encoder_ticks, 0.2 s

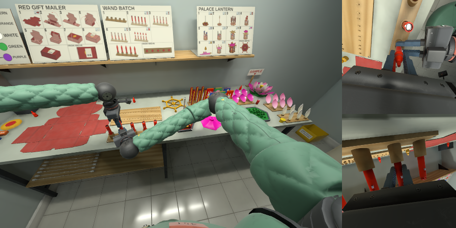R joints 76 13 -109 119 -7 -82 100, 641 220 72, 87 39 -31, -41 91 0, 18. L joints 100 54 -108 122 89 -78 163, 645 221 130, 0 0 -100, -100 -9 0, 24. Torso joints 630. Base. Camera 146 -8 616, 74 -11 -67, -15 -99 0
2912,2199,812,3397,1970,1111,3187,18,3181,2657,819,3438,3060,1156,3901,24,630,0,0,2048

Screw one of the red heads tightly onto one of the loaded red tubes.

2912,2199,811,3397,1970,1111,3187,0,3181,2658,820,3439,3062,1157,3896,22,630,0,0,2048
